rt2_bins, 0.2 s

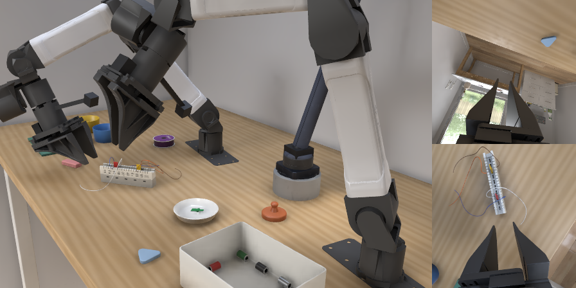R 383 -254 55, -31 25 -92, 68 73 -3, 35. L 372 4 171, 67 7 -74, -23 97 -11, 22. Camera 547 717 420, -42 -84 -33, -90 44 0

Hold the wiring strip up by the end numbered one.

0 128 128 128 128 128 128 136 110 92 133 143 107 104 179
